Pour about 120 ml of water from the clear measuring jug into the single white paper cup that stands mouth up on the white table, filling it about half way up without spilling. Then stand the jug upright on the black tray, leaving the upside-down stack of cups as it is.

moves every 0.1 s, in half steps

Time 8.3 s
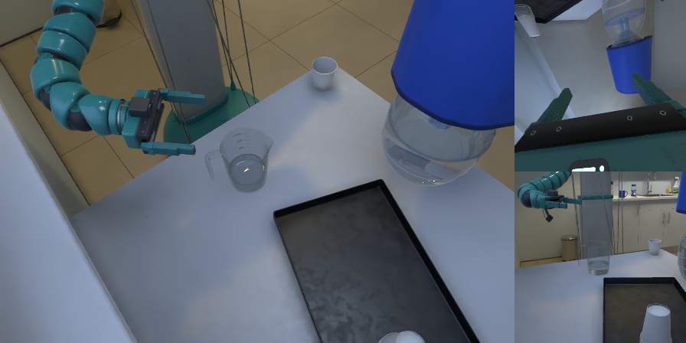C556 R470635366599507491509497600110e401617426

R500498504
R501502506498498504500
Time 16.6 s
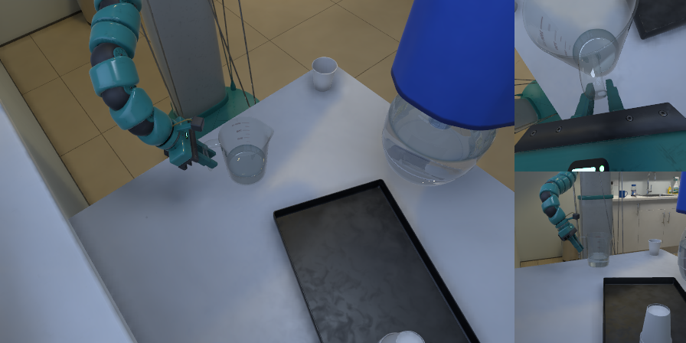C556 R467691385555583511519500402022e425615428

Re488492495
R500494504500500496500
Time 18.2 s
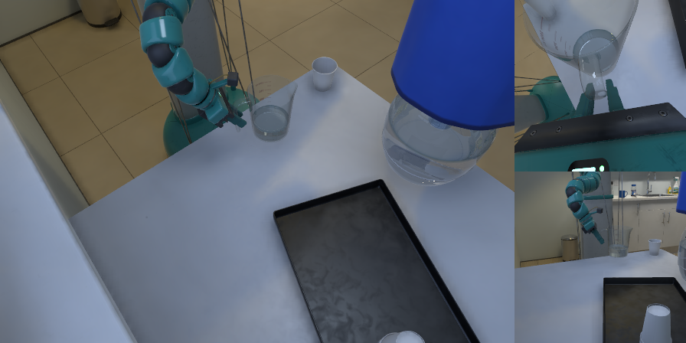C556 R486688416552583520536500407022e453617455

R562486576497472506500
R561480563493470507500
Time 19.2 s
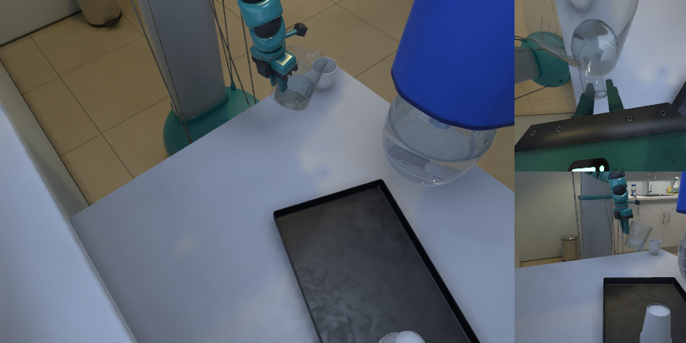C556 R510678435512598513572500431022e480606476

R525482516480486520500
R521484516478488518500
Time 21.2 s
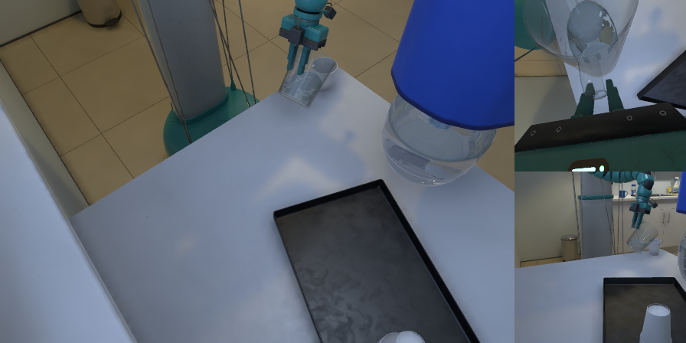C556 R520673443481595475580500440022e492605496

R515476517485500511500
R511474513487500509500
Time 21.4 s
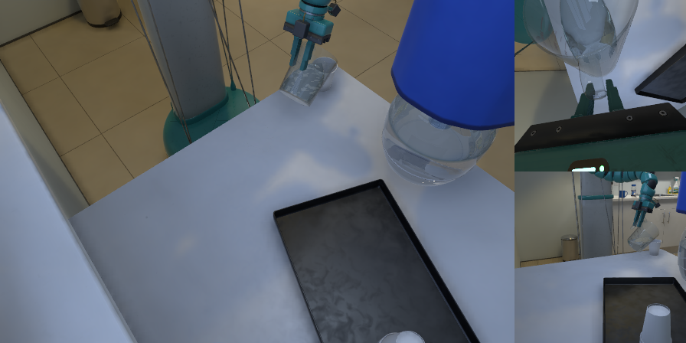C556 R521671444478593470580500440022e494605498

R507480515491500507500
R503484510494500505500
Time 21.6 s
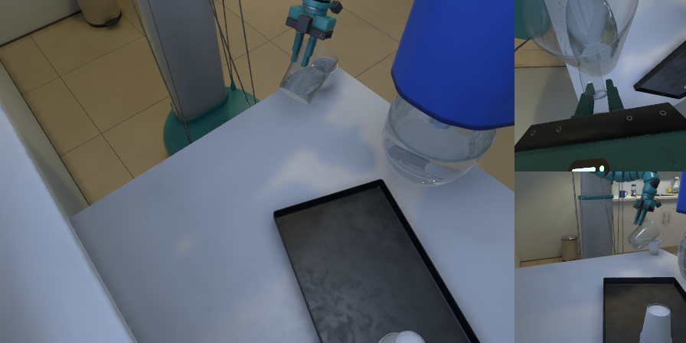C556 R522669445475591467580500440022e495604499

R503486508494500503500
R503488506494500503500
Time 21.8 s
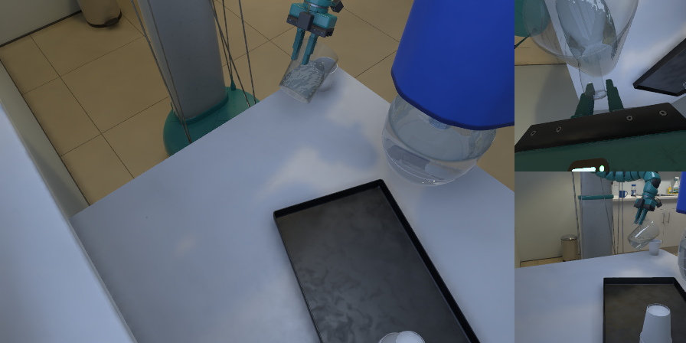C556 R523668446473589464580500440022e495604500

R503490506494500503500
R504490504496500502500
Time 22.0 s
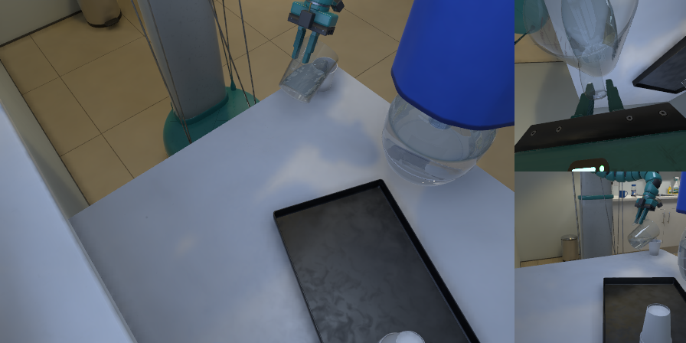C556 R523668446471588462580500440022e496604501

R504490504498500502500
R502490504498500502500
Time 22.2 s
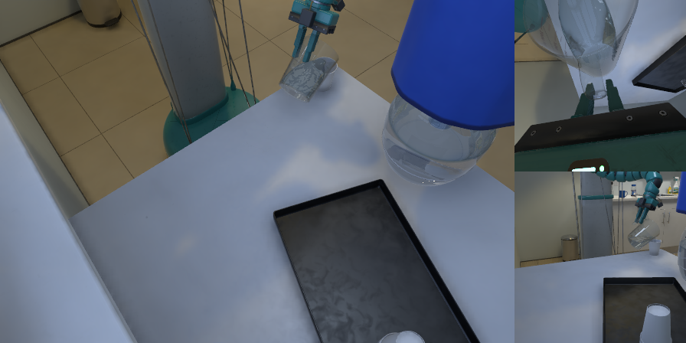C556 R523667447470587461580501440022e496604501

R502492504496500502500
R502494504
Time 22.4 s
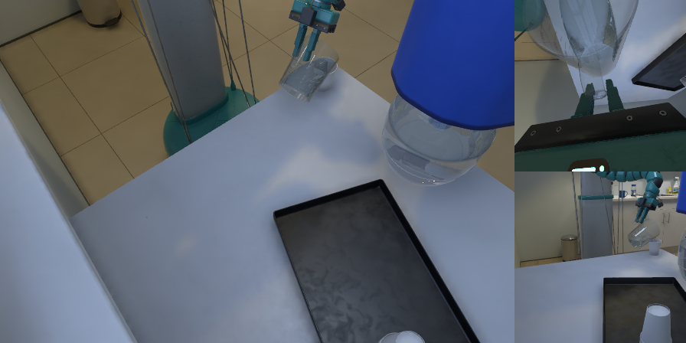C556 R523666447470586460580500440022e497604502

R502494504
R502494504500500502500
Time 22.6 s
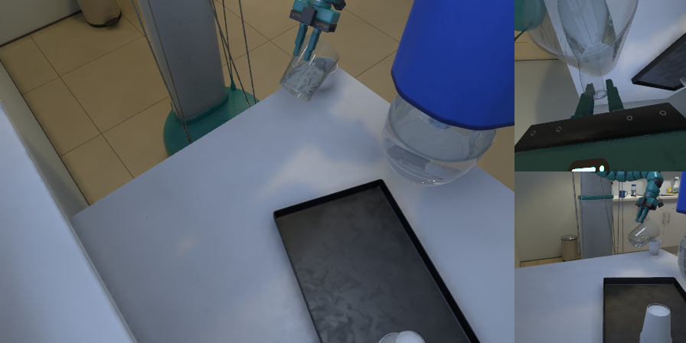C556 R524666447470586460580500440022e497604502

R502494504498500502500
hold
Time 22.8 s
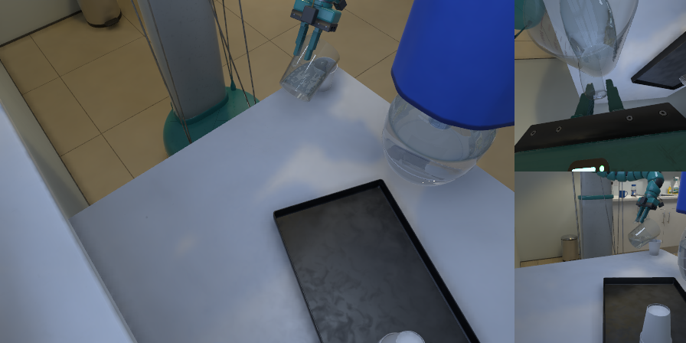C556 R524666447469586459580500440022e497603502

R499496506498500500500
R499494506498500502500
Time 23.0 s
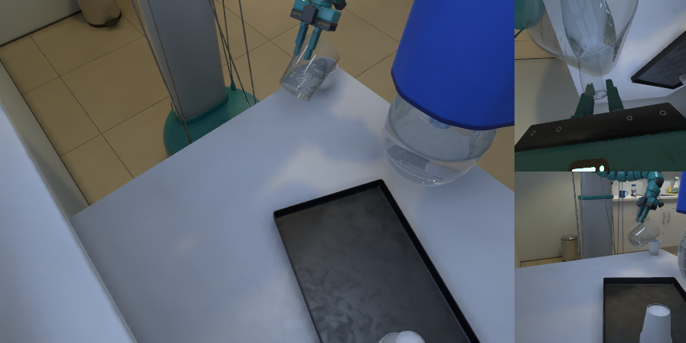C556 R524665447469585458580500439022e497604502

hold
hold
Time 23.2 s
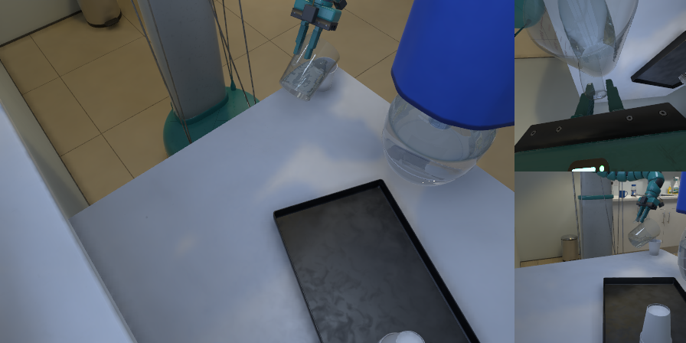C556 R524665447468585458580500440022e498603502

R500496504500500500500
R500496504498500502500
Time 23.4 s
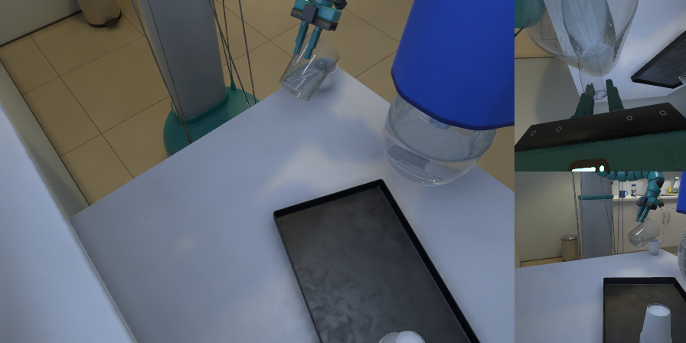C556 R524665448468585458580500440022e498603502

R502496504
R502496504
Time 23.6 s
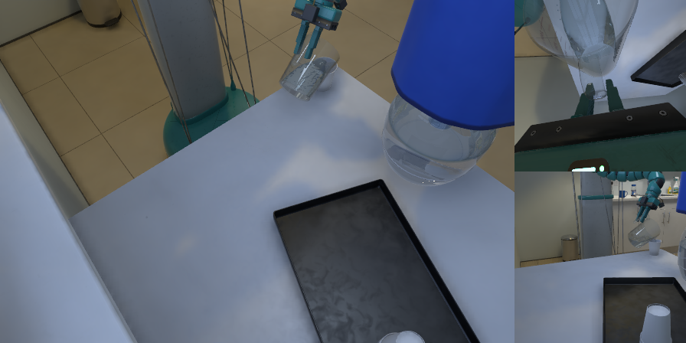C556 R524665448467584457580500440022e498603502

R500494504
hold
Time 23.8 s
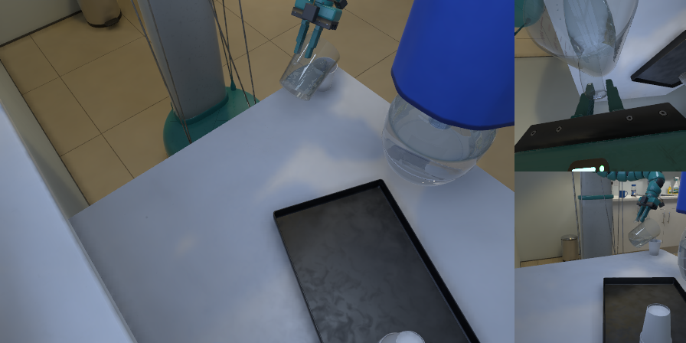C556 R524665448468584457580500440022e498603503

R500496504498500500500
R500496502498500502500
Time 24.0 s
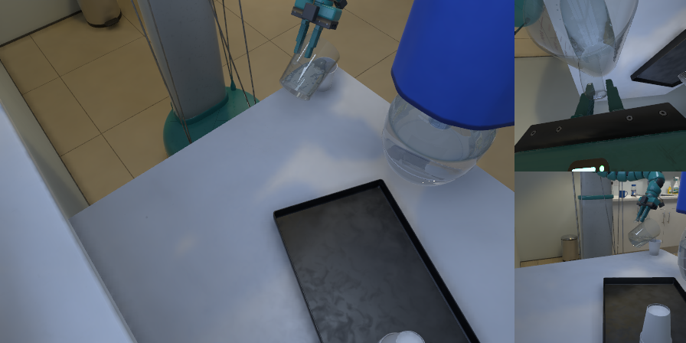C556 R524665448467584457580500440022e498603503

hold
R502496502
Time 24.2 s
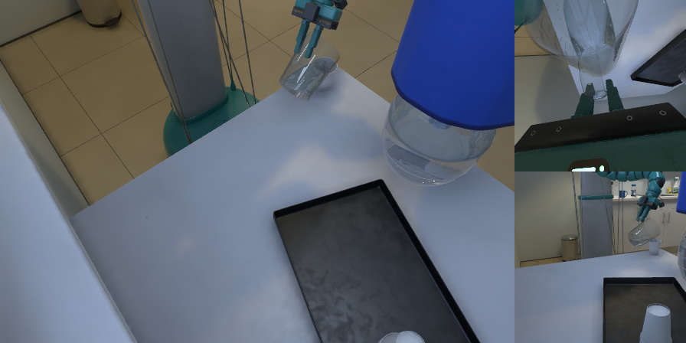C556 R524665448467584457580500440022e498603503

hold
R500496504
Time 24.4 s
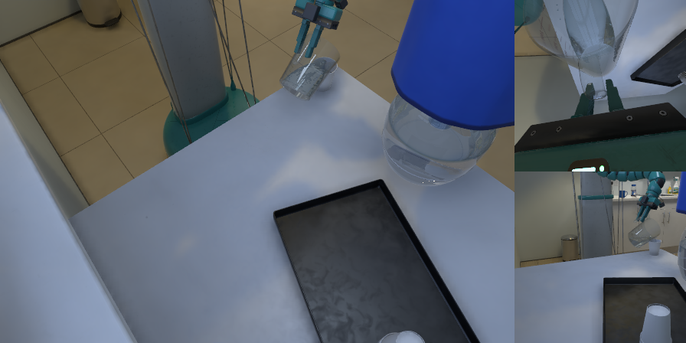C556 R524665448467584457580500440022e498603503

hold
R500496504498500500500
